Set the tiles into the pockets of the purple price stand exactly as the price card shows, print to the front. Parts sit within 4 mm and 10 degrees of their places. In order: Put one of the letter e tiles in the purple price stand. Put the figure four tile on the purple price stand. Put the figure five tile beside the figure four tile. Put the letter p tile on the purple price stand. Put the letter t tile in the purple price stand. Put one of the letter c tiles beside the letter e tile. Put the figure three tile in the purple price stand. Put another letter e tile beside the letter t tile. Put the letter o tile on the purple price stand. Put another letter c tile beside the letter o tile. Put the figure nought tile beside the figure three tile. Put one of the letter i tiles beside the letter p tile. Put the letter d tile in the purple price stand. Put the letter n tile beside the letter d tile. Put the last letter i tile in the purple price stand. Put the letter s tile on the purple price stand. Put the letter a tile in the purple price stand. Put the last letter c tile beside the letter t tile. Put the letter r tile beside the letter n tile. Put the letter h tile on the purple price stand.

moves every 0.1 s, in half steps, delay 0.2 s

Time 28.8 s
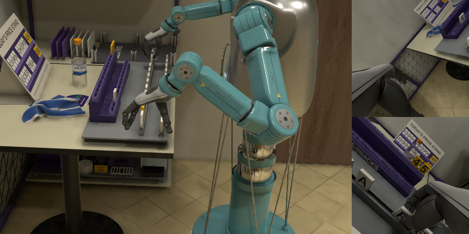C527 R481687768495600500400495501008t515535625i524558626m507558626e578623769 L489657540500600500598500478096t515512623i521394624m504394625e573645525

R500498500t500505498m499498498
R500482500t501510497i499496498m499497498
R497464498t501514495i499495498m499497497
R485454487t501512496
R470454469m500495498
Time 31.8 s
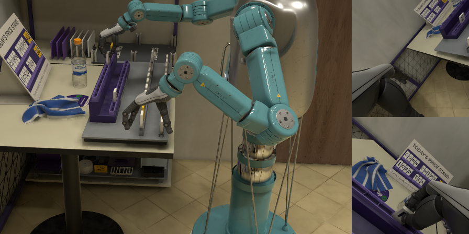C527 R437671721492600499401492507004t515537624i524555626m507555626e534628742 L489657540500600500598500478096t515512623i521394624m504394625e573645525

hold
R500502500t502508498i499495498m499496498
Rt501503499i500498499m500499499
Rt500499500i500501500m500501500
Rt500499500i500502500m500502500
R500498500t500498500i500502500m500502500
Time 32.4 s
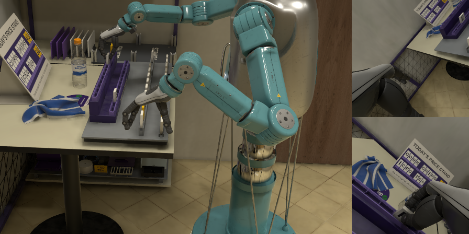C527 R437671721492600499401492507005t515535624i524555626m507556626e534628742 L489657540500600500598500478096t515512623i521394624m504394625e573645525

R500494500t500498500i500503500m500502500
R500482500t500495500i500507500m500506500
R504472501t500493500i500509500m500508500
R518464506t500495500
R537462510
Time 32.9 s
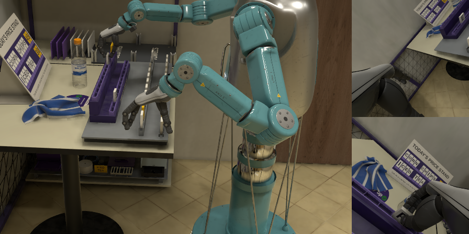C527 R437668721492600499401492507017t515530624i524562626m507562626e534627743 L489657540500600500598500478096t515512623i521394624m504394625e573645525

R568478519
R593500525501498498500
R602520529500496497500
R602532526500496497500
R600542525e592496551
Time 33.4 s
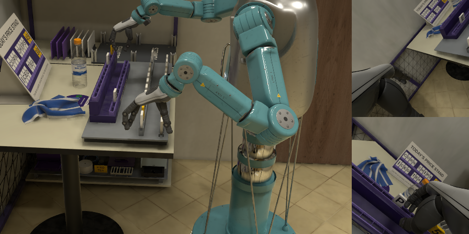C527 R458665727492600500400492505023t515528624i524566626m507566626e549628756 L489657540500600500598500478096t515512623i521394624m504394625e573645525

R597546525500498497500
R596548527500498497500
R595550526500496497500
R596552524
R591550523500498497500
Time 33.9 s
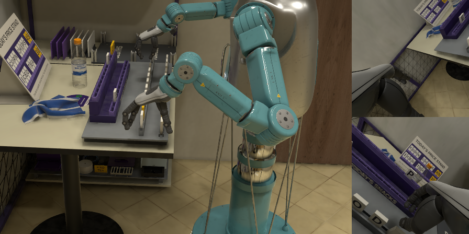C527 R484678734494600500400494503023t515528624i524566626m507566626e574625767 L489657540500600500598500478096t515512623i521394624m504394625e573645525

R572540520
R550528513501498498500
R525514506
hold
hold
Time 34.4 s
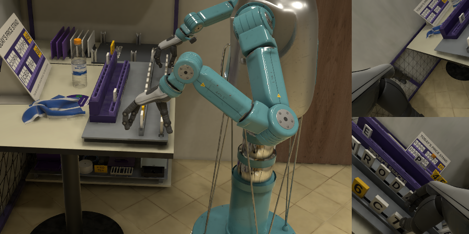C527 R498686738494600500400494501023t515528624i524566626m507566626e587619771 L489657540500600500598500478096t515512623i521394624m504394625e573645525

hold
R500520500t500506500i500494500m500494500
R500536500
R500536500i500493500m500494500
R500522500t500505500i500493500m500494500
R499512502t500504500i500493500m500494500
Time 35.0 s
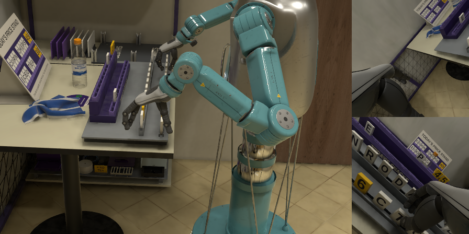C527 R498691738495600500400495501012t515533624i524560626m507560626e587622770 L489657540500600500598500478096t515512623i521394624m504394625e573645525

Rt500504500i500493499m500494499
R500502500t500500499i500496499m500494499
R500498500t501504499i499497499m499498499
R500482500t501509497i499496498m499498498
R498464499t501514496i498495498m499497498
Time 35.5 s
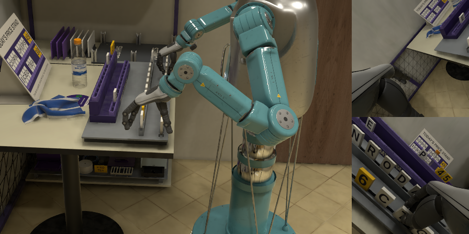C527 R498692738495600500400495501005t515534625i525554626m507554626e587623770 L489657540500600500598500478096t515512623i521394624m504394625e573645525

R488450489
R476444475
R457436457t502511497m500495498
R442432444e434524485
R433440432
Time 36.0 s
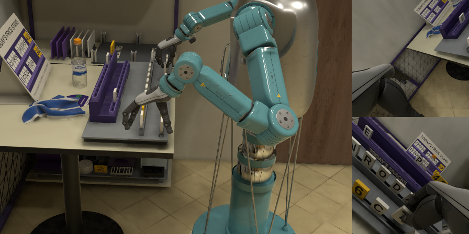C527 R493679733495600500400495502004t515536624i524555626m506555626e582622770 L489657540500600500598500478096t515512623i521394624m504394625e573645525

R426452428
R423466423
R421474421
R419484420
R419492420
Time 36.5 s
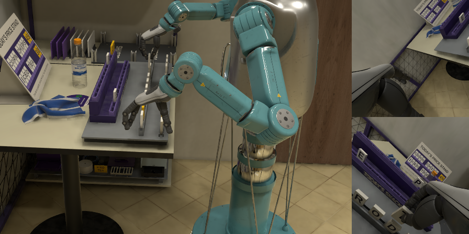C527 R476668715495600500400495502004t515536624i524555626m507555626e557631758 L489657540500600500598500478096t515512623i521394624m504394625e573645525

R419504420e415510427
R423512423e425504427
R438514439
R459514458
R480510480
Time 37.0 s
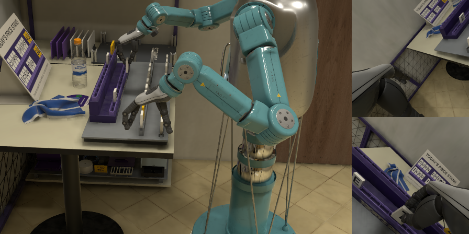C527 R454669693495600500400495502004t515536624i524555626m507555626e536634739 L489657540500600500598500478096t515512623i521394624m504394625e573645525

hold
R500500500
hold
R500506500
R500536500500504500500
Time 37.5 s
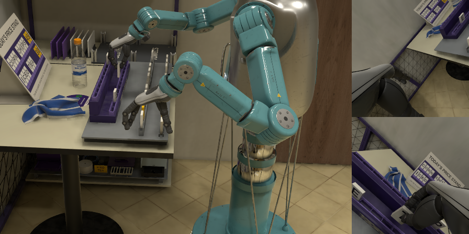C527 R452670690495600500400495502004t515536624i524555626m507555626e534634736 L489657540500600500598500478096t515512623i521394624m504394625e573645526

R500564500500506500500
R501564498
R498546499500502503500
R500530500
R500520500
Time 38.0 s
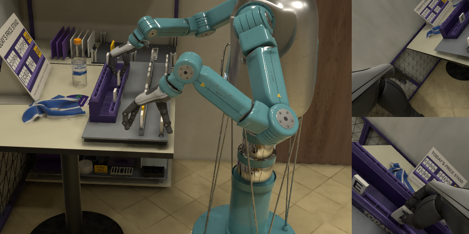C527 R451682690494600501400494505004t515536624i524555626m507555626e536639734 L489657540500600500598500478096t515512623i521394624m504394625e573645526

R500510500
R500504500
hold
hold
Rt500508497i499496498m499496498
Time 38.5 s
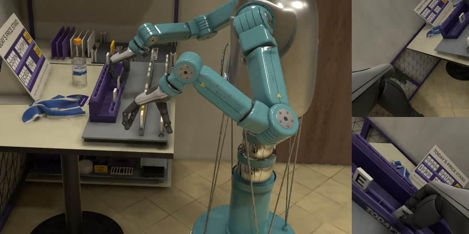C527 R451685690494600501400494505004t515536624i524555626m507555626e537641733 L489657540500600500598500478096t515512623i521394624m504394625e573645526

R500502500t500503499i500499499m500499499
Rt500499500i500501500m500501500
R500500500t500499500i500501500
R500498500t500498500i500502500m500502500
R500492500t500498500i500502500m500503500
R500482500t500495500i500507500m500506500
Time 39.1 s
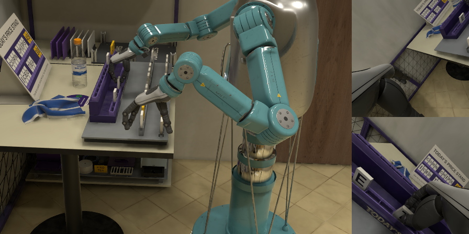C527 R451685690494600501400494505007t515534624i524556626m507557626e537641733 L489657540500600500598500478096t515512623i521394624m504394625e573645526

R504472501t501493500i500509500m500509500
R526456494t501495500m500507500e500486520
R553448484
R582460475500498497500t500499500m500501500
R601482472
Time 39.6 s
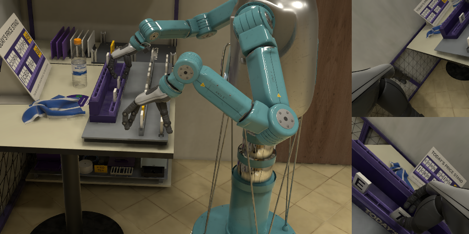C527 R455677689493600501400493505023t515528624i524565626m507566626e538639737 L489658540500600500598500478096t515512623i521394624m504394625e573645526

R610508470500498497500
R610526470
R605540470498498499500e552530513
R599548472500496500500e550528509
R581546477e544526504
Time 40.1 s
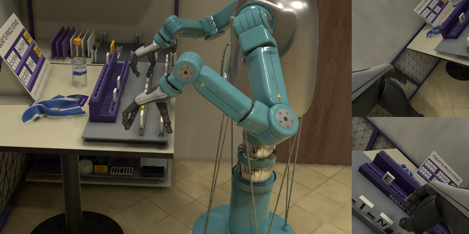C527 R482677682494600500400494503024t515528624i524566626m507566626e550645742 L489657540500600500598500478096t515512623i521394624m504394625e573645525

R559536483
R531520490
hold
hold
hold
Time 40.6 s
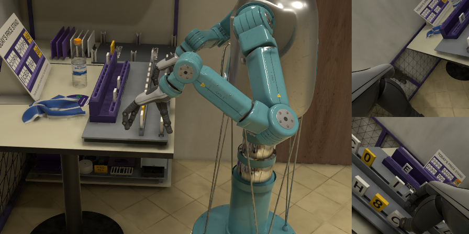C527 R498686678494600500400494502024t515528624i524566626m507566626e557650743 L489657540500600500598500478096t515512623i521394624m504394625e573645525

R498520499t500503500i500497500m500496500
R500536497t500505500i500494500m500494500
R501534498t500505500
R500522500t500505500i500494500m500494500
R499512502t500504500i500494500m500494500
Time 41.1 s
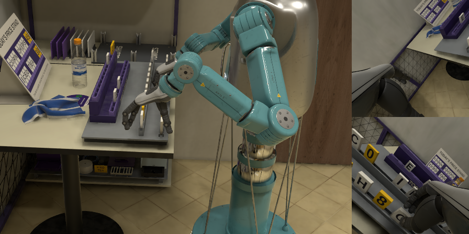C527 R498691677495600500400495502015t515532624i524561626m507561626e559651742 L489657540500600500598500478096t515512623i521394624m504394625e573645525

R500506500498500499500t500504500i500494500m500494500
R500502500t500505500i500494500m500494500
R500498500t500501499m500498499
R500482500t500505498i499498498m499498498
R498462499t501510497i498497498m499497498
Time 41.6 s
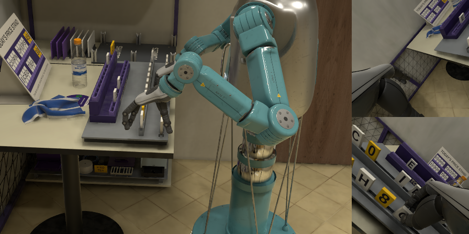C527 R498692677495600500400495502005t515535625i525555626m507555626e560651742 L489657540500600500598500478096t515512623i521394624m504394625e573645525

R486444492t501512496i499497498m499496498
R471436482e450484484
R448430470t501510497i499494498m500494498
R430430460
R417438451m500494497
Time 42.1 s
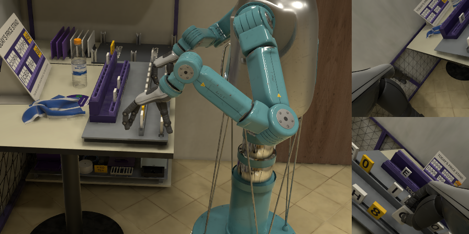C527 R491678674495600500400495502004t515537624i524555626m506555626e550648738 L489657540500600500598500478096t515512623i521394624m504394625e573645525

R411448446
R406462445
R403476443
R401494442e446466427
R405510444e455466429
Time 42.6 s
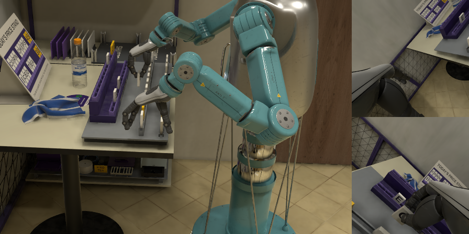C527 R468666660496600500400496502004t515536624i524554625m506554625e530641720 L489657540500600500598500478096t515512623i521394624m504394625e573645525

R424518458500500503500
R449520471
R475516487
hold
hold
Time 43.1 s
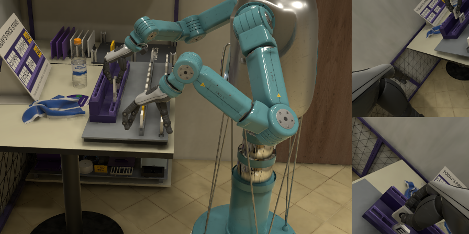C527 R451669650495600500400495502004t515536624i524554625m506554625e523635706 L489657540500600500598500478096t515512623i521394624m504394625e573645525

hold
R500538497499498502500
R499570494
R500570497
R498546499
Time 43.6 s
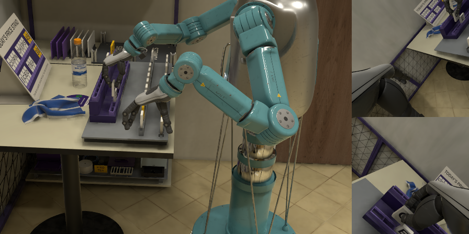C527 R451679649495600500400495501004t515536624i524554625m506554625e525638705 L489657540500600500598500478096t515512623i521394624m504394625e573645526

R500530500
R502520501
R502512501
hold
hold
